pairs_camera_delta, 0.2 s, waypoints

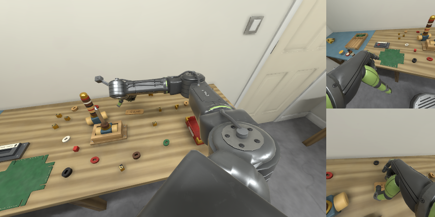R -225 -41 695, -36 56 74, 35 -66 67, 29, tips 16 16 107, 16 78 108, 6 43 74, -10 41 66, -21 39 60. L -506 271 174, 25 45 86, 74 49 -47, 72, tips 15 12 123, 15 -106 124, 6 -44 74, -10 -40 66, -21 -39 59. Base. Head -48 45. Camera 555, 0 -70 -71

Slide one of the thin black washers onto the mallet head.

R: position x=+0 y=-28 z=+40 rotation rx=+0.5 ry=+3.9 rz=+4.6 grip=+1 thumb thumb_x=-1 thumb_y=+0 thumb_z=+0 index index_x=+0 index_y=+0 index_z=+0 middle middle_x=+0 middle_y=+0 middle_z=+0 ring ring_x=+0 ring_y=+0 ring_z=+0 little little_x=+1 little_y=+0 little_z=-1 | L: position x=-3 y=+4 z=-1 rotation rx=+0.2 ry=+0.2 rz=-0.3 grip=-1 thumb thumb_x=+0 thumb_y=+0 thumb_z=+0 index index_x=+0 index_y=+0 index_z=+0 middle middle_x=+0 middle_y=+0 middle_z=+0 ring ring_x=+0 ring_y=+0 ring_z=+0 little little_x=+0 little_y=+0 little_z=+0 | base forward=+0 left=+0 turn_left=+0.0
